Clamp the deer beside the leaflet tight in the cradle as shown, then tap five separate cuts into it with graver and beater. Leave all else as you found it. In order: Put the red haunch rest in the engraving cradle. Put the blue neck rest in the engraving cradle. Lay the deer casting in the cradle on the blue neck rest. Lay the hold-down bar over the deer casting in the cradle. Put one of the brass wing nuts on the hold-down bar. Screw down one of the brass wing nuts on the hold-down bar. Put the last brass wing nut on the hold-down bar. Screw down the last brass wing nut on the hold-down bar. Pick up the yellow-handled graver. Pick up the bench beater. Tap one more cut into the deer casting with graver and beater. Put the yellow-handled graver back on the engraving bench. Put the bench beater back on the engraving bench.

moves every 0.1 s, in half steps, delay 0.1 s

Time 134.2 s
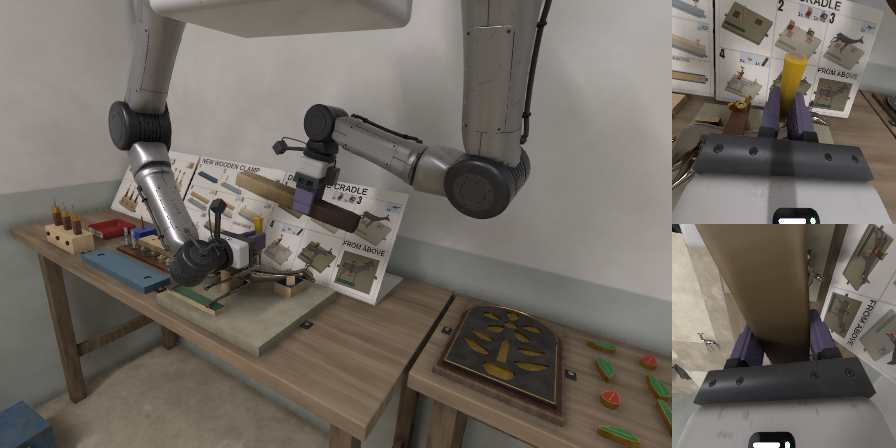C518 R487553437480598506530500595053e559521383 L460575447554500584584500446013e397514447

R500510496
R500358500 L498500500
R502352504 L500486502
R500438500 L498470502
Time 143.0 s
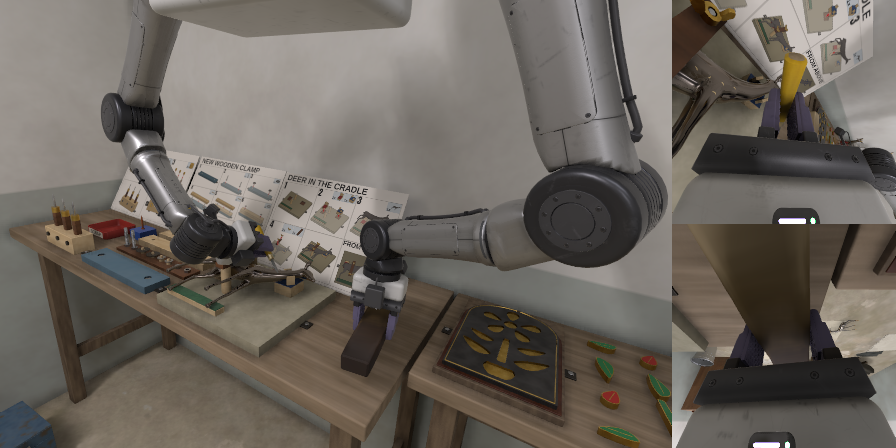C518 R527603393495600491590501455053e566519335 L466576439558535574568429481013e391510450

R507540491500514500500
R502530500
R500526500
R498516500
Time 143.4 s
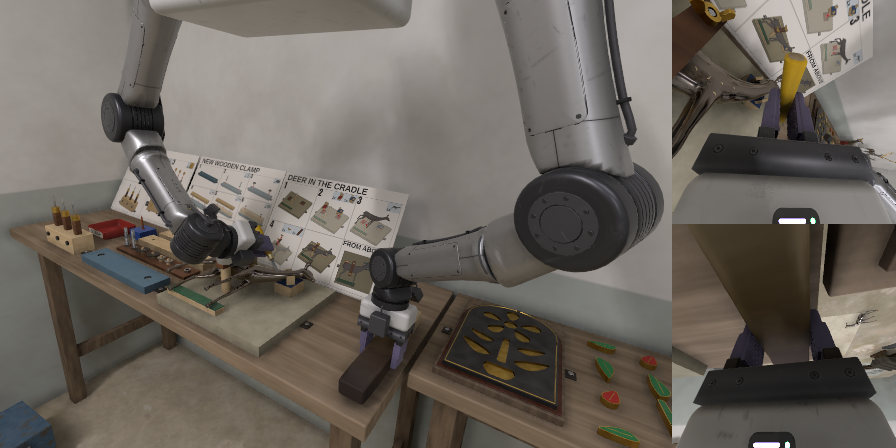C518 R529612391494599492585501447053e563520335 L465576439558535574568429481013e391510450

hold
R500500500500500500500
hold
R500502500500500500517
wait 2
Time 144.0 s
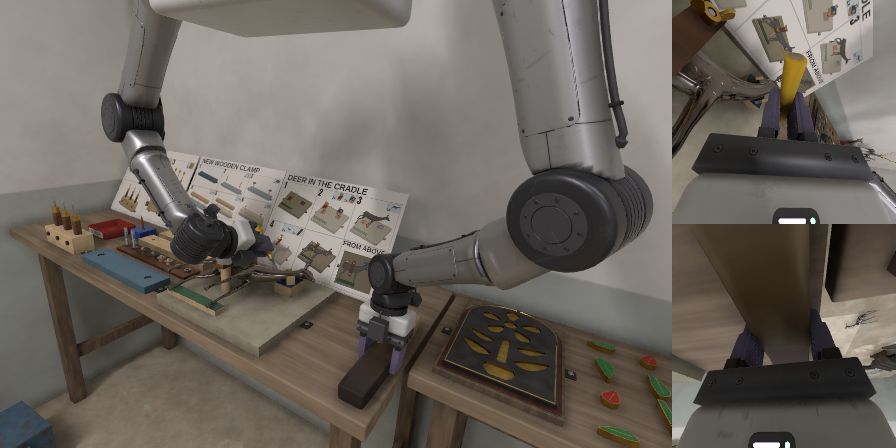C518 R529613391494599491585500447053e563520336 L466576439558535574568429481013e391510450

hold
hold
hold
R500496500e508498503 L498502500496498500500
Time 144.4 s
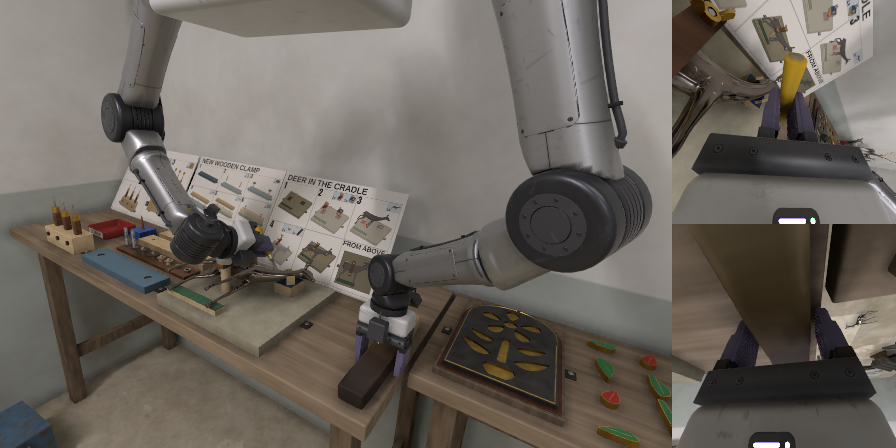C518 R529614391494599492585500447070e563520336 L466576439558535574568429480013e392510450

R502478502 L496510502480492502500
R504456504 L494518501463484506500
R506436505500502500500 L502524496449476507500e497494512
R508424499 L513528489439470508500
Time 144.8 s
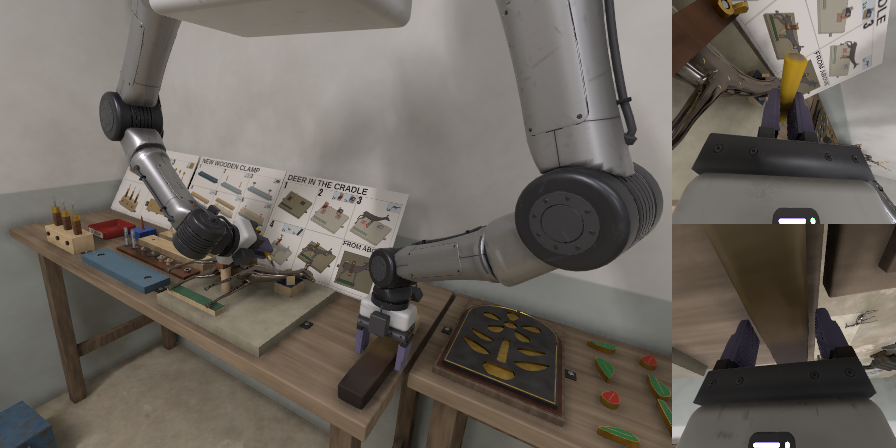C518 R529606391494600492585500447070e567518334 L465580439549553569571429505013e390509451

R520412484500506500500 L528528485435464505500
R532404467502510498500 L534528480435460503500
R541404452502514496500 L537526476438456501500
R548408447504516496500e557438434 L541526474440452500500
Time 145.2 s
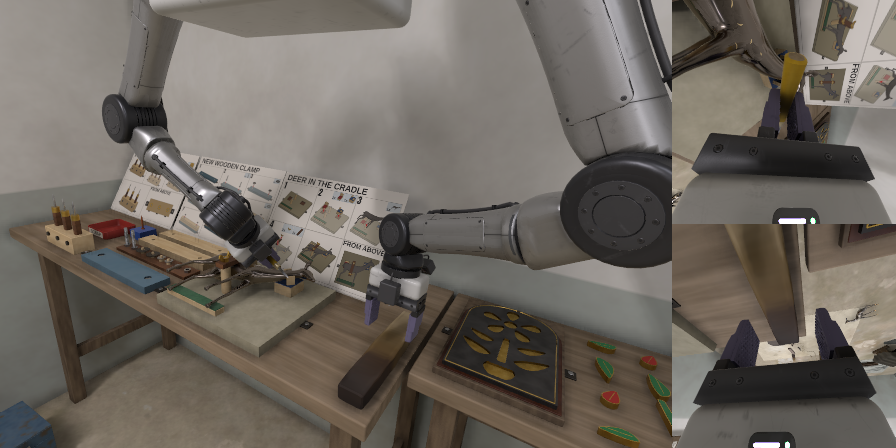C518 R535586386495600493581500441070e575511323 L471586436530582548564445554013e394511450

R550410443507518495500e561428434 L545526473442446498500
R555412441507518495500 L549526471444442496500
R550416443505514494500 L554526470448436494500e543528474
R547424451505508494500 L558528470454430495500
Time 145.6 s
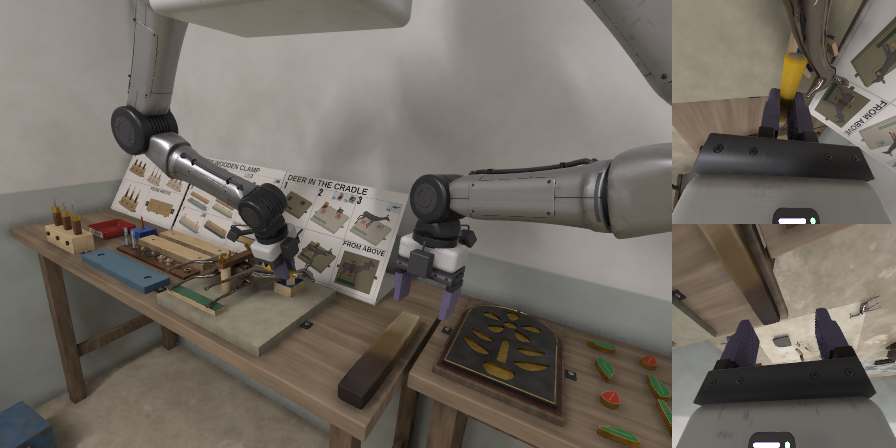C518 R544570375497600498574500433070e587495310 L480590430519595525536470588013e402517446

R538440462502504496500 L563528471460426498500
R527460473502504498500 L566530467464420498500
R511480487 L570532467472416499500
R503494494 L574534468480414502500
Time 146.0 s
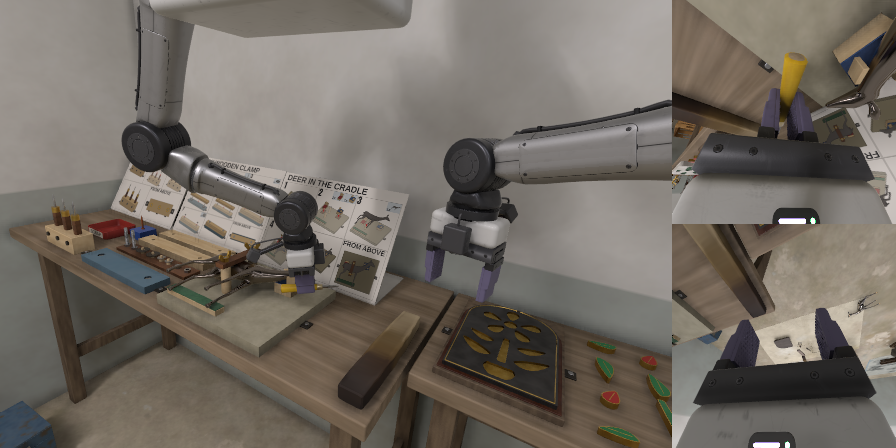C518 R551559368500600500572500430070e594484305 L493597424513599505481497598013e414524432

L582538467485414506500e595524416
L584542467491416509500e607514419
L571542473497426510500e602506430
L549540477499438508500e584498447
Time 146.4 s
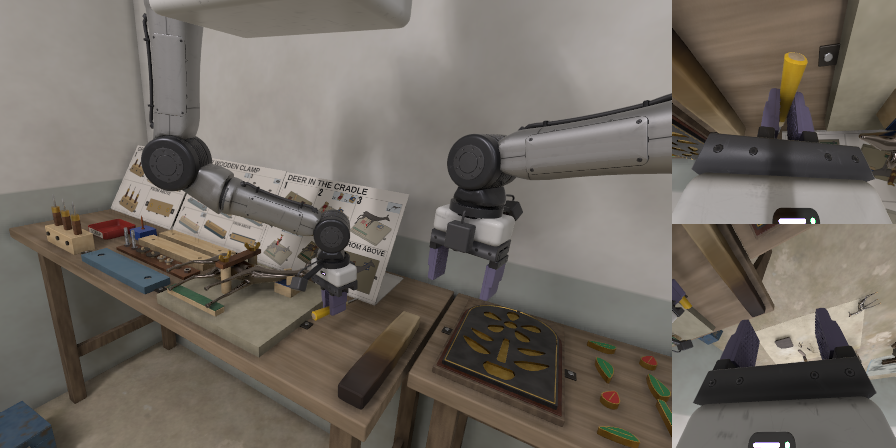C518 R551558368500600500572500430070e594484305 L510605417506600501428503569013e435527415

L523536488501460506500
L508528497502482502500
L500526502500494500500
L498524502
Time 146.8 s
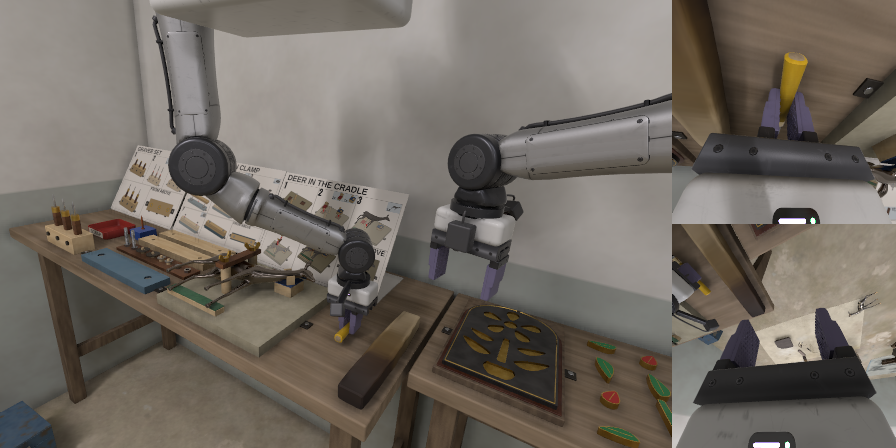C518 R551559368500600500572500430070e594484305 L515612415502600503413500549013e443526411

L500514502500500500500
L502504500
hold
hold
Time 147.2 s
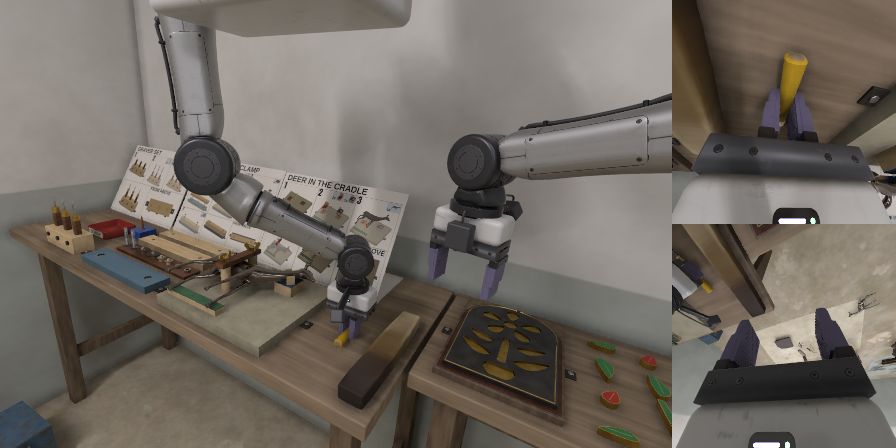C518 R551559368500600500572500430070e594484305 L515615415501600502413500549013e445526412

L500502500500500500515
hold
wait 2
L502500500
hold
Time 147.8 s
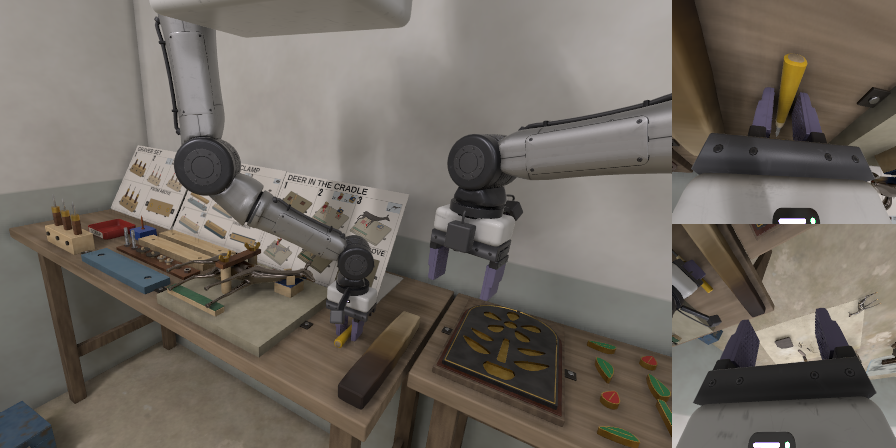C518 R551559368500600500572500430070e594484305 L515615415501600502413500549028e445526412

L502490500
L500472500
L496454500500500500532
L494442499
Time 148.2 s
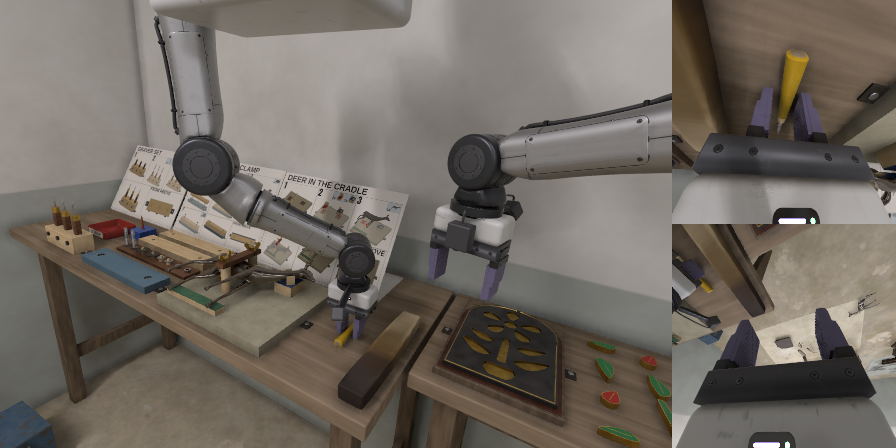C518 R551558368500600500572500430070e594484305 L515610415502600502413500549028e441526411

L486430497
L477416493
L465412492e440498494
L461418492
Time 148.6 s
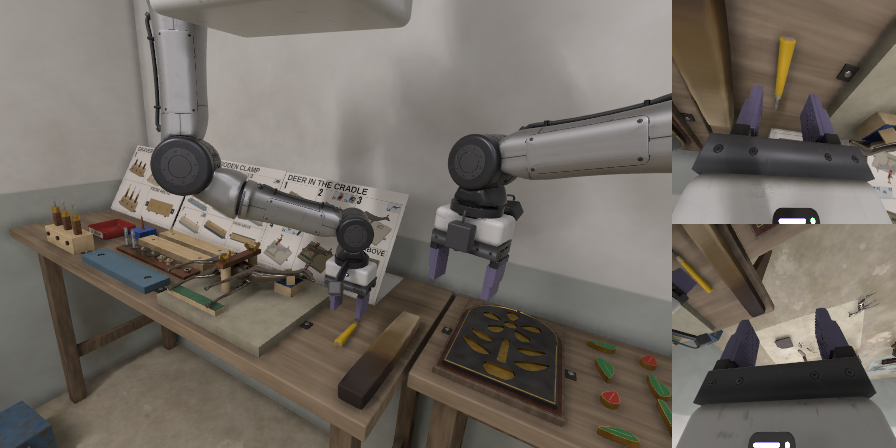C518 R551559368500600500572500430070e594484305 L511593414502600502413500549060e431526409

L466436494
L475456493
L485476494
L492490497
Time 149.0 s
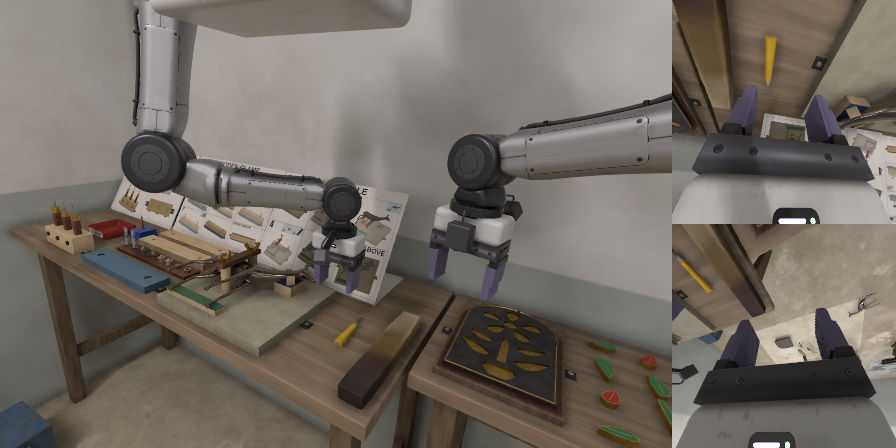C518 R551559368500600500572500430070e594484305 L505583413502600502413500549060e423525407

hold
hold
hold
hold
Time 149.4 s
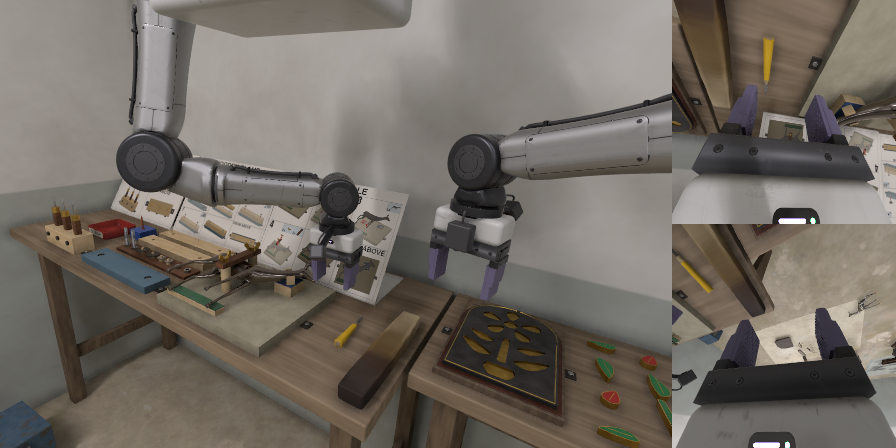C518 R551558368500600500572500430070e594484305 L505583413501600503413500549060e423525407

hold
hold
hold
hold
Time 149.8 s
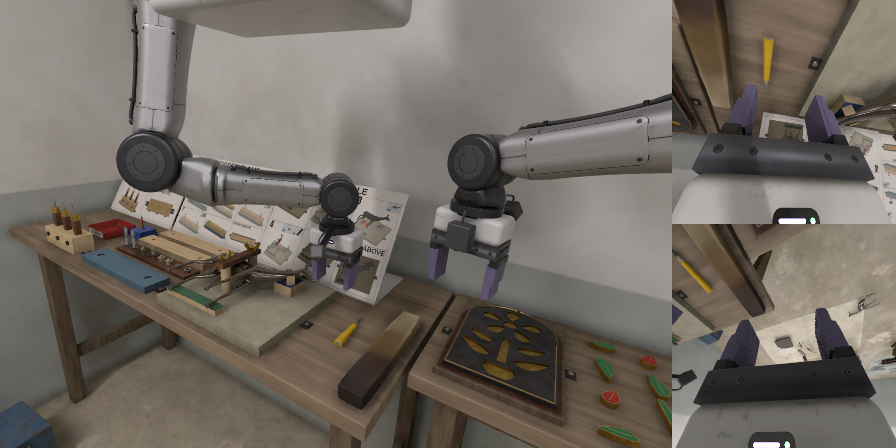C518 R551559368500600500572500430070e594484305 L505583413501600502413500549060e423525407

hold
hold
hold
hold
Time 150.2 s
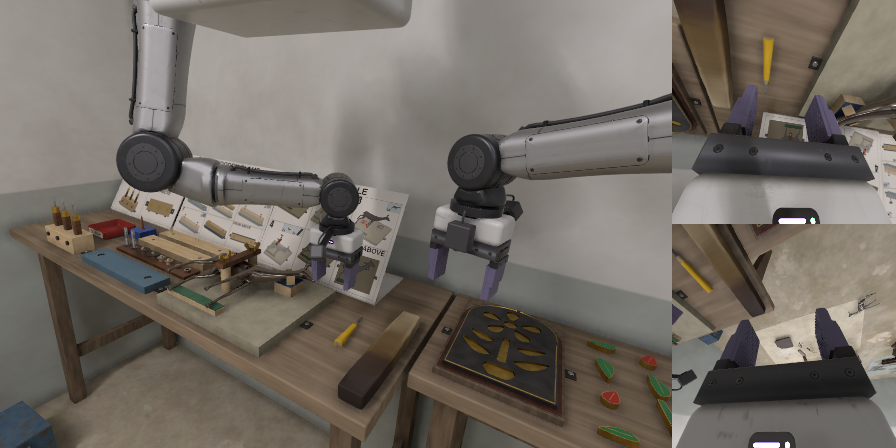C518 R551559368500600500572500430070e594484305 L505583413501600502413500549060e423525407

done
